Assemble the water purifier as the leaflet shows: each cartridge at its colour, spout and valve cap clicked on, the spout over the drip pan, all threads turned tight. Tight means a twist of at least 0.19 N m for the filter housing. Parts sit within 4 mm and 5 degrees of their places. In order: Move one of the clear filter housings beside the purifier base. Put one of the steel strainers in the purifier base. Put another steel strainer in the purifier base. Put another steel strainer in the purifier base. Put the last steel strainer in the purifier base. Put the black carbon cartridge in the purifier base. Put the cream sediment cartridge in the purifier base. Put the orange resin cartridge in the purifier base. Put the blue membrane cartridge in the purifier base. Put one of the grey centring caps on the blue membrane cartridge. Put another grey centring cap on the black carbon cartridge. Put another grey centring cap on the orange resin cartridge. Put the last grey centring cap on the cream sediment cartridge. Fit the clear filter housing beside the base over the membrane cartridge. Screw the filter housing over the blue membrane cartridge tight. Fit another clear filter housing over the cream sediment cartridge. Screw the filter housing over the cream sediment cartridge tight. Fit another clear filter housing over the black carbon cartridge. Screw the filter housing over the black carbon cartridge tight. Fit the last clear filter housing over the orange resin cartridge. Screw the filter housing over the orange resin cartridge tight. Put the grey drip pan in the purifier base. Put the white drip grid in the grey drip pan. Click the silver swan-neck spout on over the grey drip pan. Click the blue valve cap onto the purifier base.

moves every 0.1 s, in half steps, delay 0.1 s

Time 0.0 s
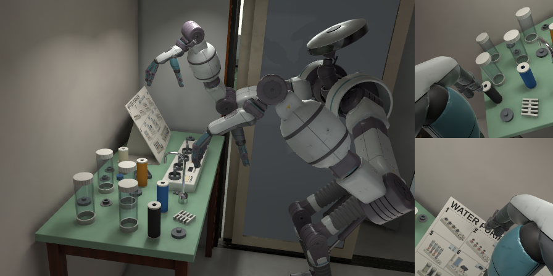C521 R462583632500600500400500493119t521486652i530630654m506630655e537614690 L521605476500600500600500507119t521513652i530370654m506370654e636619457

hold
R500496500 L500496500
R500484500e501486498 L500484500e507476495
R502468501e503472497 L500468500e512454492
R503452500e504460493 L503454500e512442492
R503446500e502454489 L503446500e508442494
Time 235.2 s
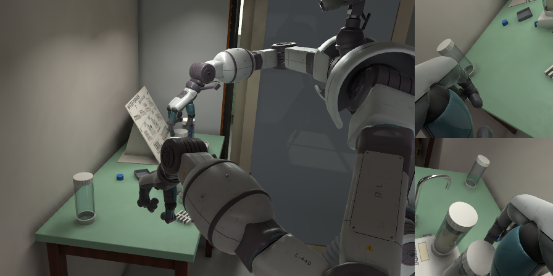C521 R485618573501600498414500450032t520522653i521594654m509555580e598547654 L478635446500600500574500433018t524469633i525414636m509446593e563600337

R504500498502564501500
R503500497502570501500
R503500497502576501500
R503500497502582501500
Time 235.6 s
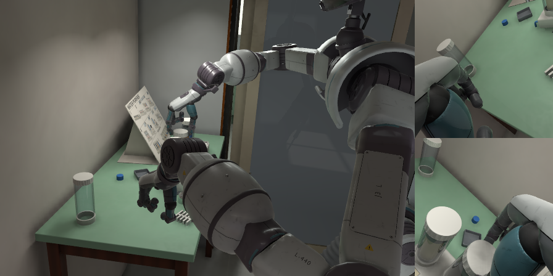C521 R485618574501600498400501497032t520522653i521594654m509555579e596549653 L478635446500600500574500433018t524469633i525414636m509446593e563600337

R501500496502590501500
R501500496503600500500
R501500496503606500500e388522458
R500500494504608498500
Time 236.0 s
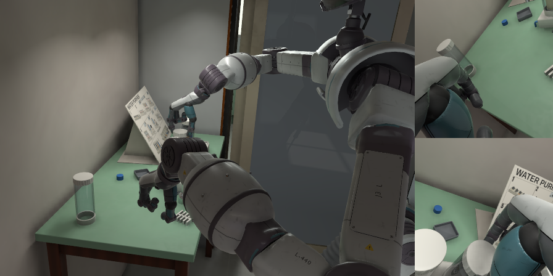C521 R486618573499600497421501561032t520522653i521594654m509555579e581554648 L478634446500600499574500433018t524469633i525414636m509446593e563600337

R498498496504580498500
R498498496504538498500
Rt506530493m500501499
hold
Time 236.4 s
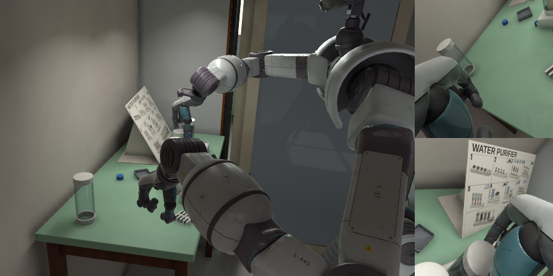C521 R486618573498600499447500585032t519522653i521594654m509555579e570557643 L478635446500600500574500433018t524469633i525414636m509446593e563600337

Rt506527494i504473494
R498498499501502498500t502512498i502488498
R498498499501506498500t499500500i500500501m500499501
R498498499500504500500t499500500i500501500
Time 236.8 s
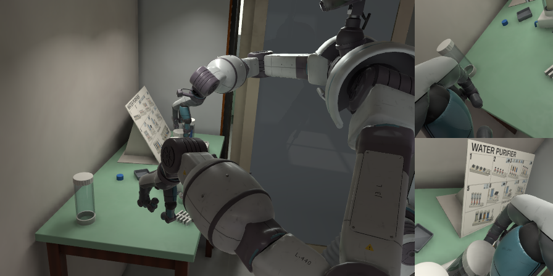C521 R486618573499600499449500586034t520521653i522595655m509556578e569557642 L478635446500600500574500433018t524469633i525414636m509446593e563600337

R498500499500496500500t499500500
R498500499500466500500t501500500i500500499e531484516
R500500500500428500500t500499500i500501500
R500498503500404500500t500496500i500503500
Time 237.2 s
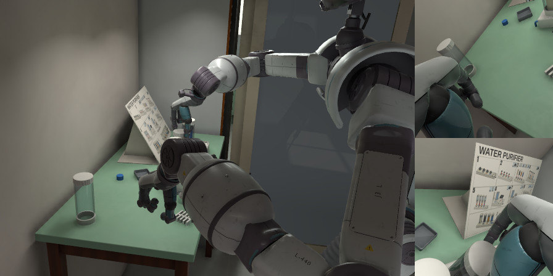C521 R485618573499600499430500571036t520519653i521597654m509555579e575554645 L477635445500600500574500433018t524469633i525414636m509446593e563600337

R502500504499396502500e611478544
R500498503497400503500
R500498503497406503500t501499500i500499500m500499506
R499502502496414502500t501501500i500499500m500500507
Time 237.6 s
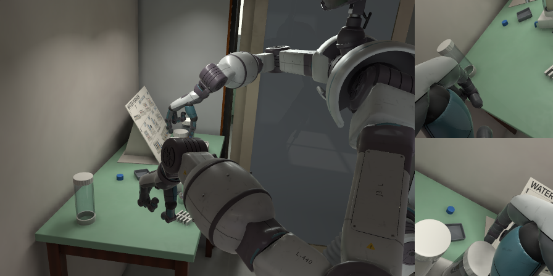C521 R485618573501600500400500509040t519516653i521599654m509555580e593551652 L478635446500600500574500433018t524469633i525414636m509446593e563600337

R499500502496422502500t502501500m500500507e545482513
R499500502497428500500m500500508
R499498502497430500500e506478502
R499500502497432500500m500500505
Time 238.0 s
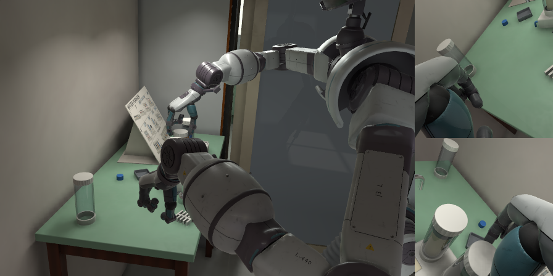C521 R485618573501600500410501457039t521517653i521599655m509554591e598547654 L478635446500600500574500433018t524469633i525414636m509446593e563600337

R497498503497434500500
R499500502497432497500
R497500500497430497500
R498502499498426499500
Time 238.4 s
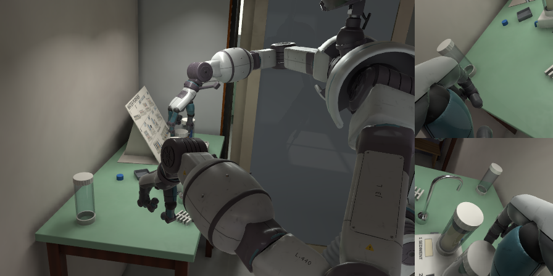C521 R485618573501600500440500420039t521517653i521599655m509554593e594548653 L478634446500600500574500433018t524469633i525414636m509446593e563600337

R498502499498420499500
R500500497500410497500e422512474
R498500496500400497500
R498500496501396498500e399508457
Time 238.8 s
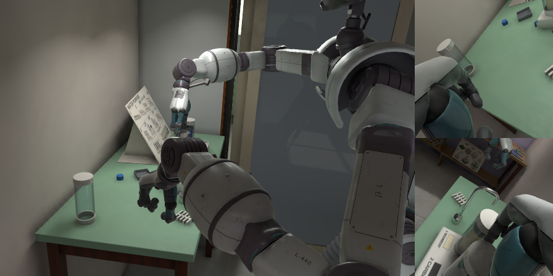C521 R485618573500600500498500400039t521517653i521599655m509554593e580551648 L478634446500600499574500433018t524469633i525414636m509446593e563600337

R500500497500394497500
R500498497503394497500e402500448
R501504496503396497500e402488445
R500500497503396497500
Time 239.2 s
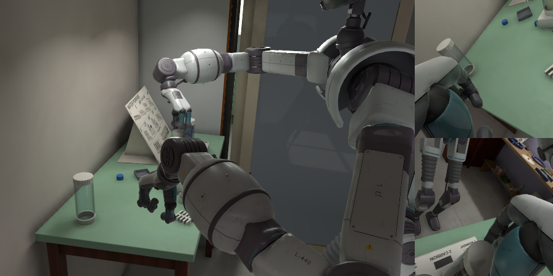C521 R485618573500600500566500425039t521517653i521599655m509554593e561551638 L478635446500600499574500433018t524469633i525414636m509446593e563600337

R500496500503414497500e432486456
R501500498505452497500
R500498500504484498500
R502500501
